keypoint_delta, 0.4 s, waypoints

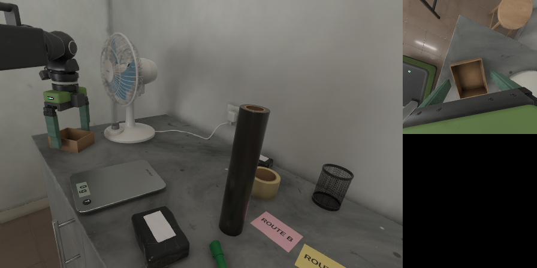R -365 295 610, 0 100 0, 18 0 98, 110. Camera 327, 4 38 93, 99 -11 0

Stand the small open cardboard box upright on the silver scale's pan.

R500505500
